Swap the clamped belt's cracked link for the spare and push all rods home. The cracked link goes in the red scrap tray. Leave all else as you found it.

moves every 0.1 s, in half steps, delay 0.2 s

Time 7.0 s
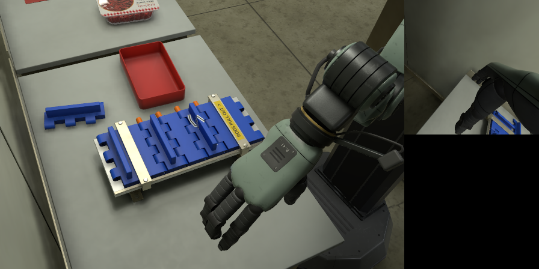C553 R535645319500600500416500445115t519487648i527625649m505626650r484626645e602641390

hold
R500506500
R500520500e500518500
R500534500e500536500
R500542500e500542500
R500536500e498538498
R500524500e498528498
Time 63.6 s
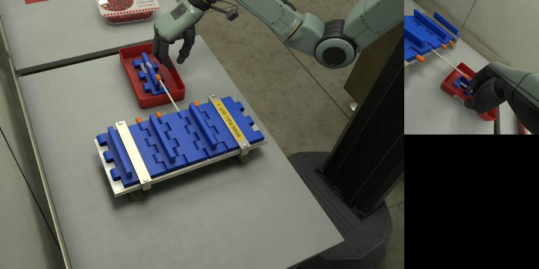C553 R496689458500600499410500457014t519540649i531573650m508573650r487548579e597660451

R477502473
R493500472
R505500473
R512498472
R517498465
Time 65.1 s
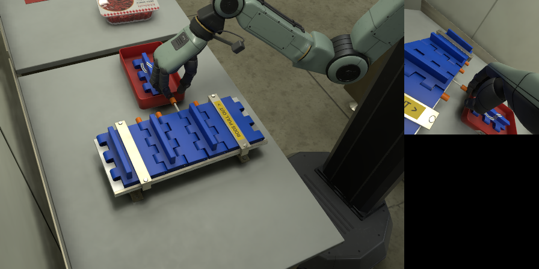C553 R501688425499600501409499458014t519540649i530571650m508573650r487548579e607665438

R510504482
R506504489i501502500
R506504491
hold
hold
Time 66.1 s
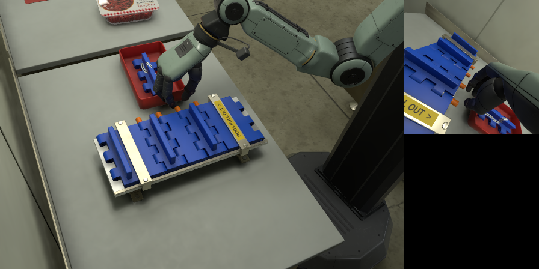C553 R501687424500600500410500457022t519536649i532578651m508576650r487548579e604664438

R459426510t500490500i499507500m500509500
R466434506500500500500i500505500
R473448503
R481462502
R487474502
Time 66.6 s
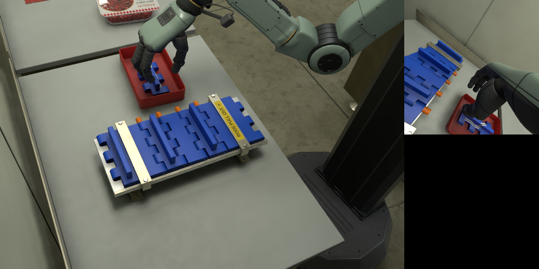C553 R491670428500600500410500457049t519522649i531590650m508590650r487548579e588656441

R494488501
R498496500
hold
hold
hold
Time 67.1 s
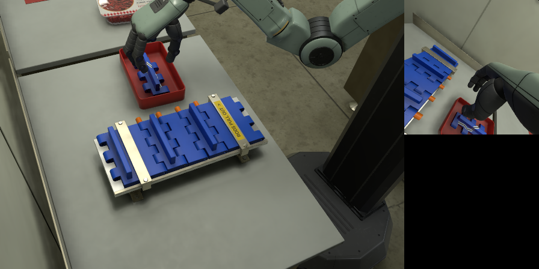C553 R488665429500600500410500457050t519522649i531591650m508590650r487548579e585654441

hold
hold
hold
hold
hold
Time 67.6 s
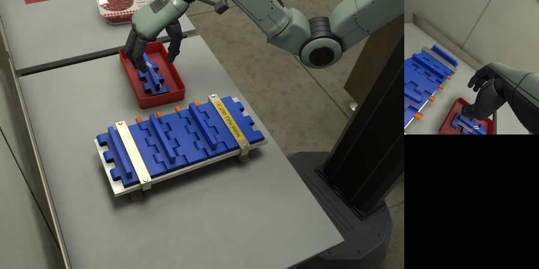C553 R488665429500600500410500457050t519522649i531591650m508590650r487548579e585654441

hold
hold
hold
hold
hold
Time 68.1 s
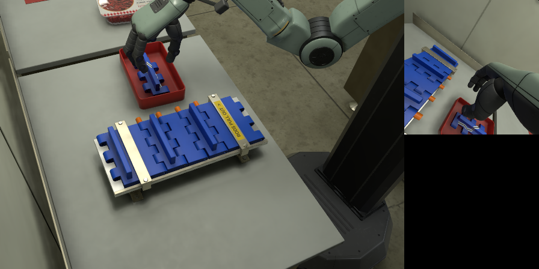C553 R488665428500600500410500457050t519522649i531591650m508590650r487548579e585654441

done
